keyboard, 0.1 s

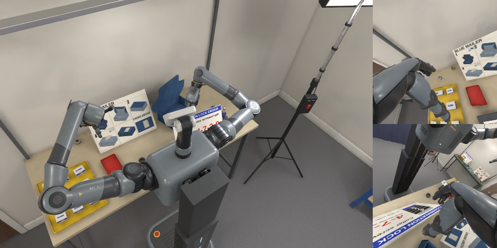R 98 1116 1067, 1 100 0, -47 1 -88, 71, tips 17 3 124, 28 90 125, 6 90 125, -13 40 67. L -401 956 751, 0 100 0, 82 0 -57, 96, tips 17 13 122, 29 -106 123, 6 -107 125, -18 -107 121. Base. Camera 2290, 4 76 64, 100 -5 0

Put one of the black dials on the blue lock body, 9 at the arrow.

R> a24 f4 s9 q6
